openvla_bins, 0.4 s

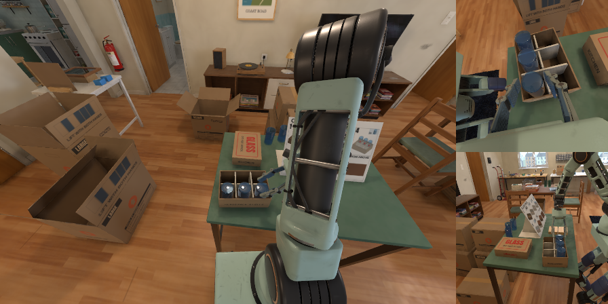R 150 142 631, -67 52 54, 0 -72 70, 63. Base. Camera 667, 0 -70 -72

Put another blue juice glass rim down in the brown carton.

132 90 114 135 143 109 121 128 128 128
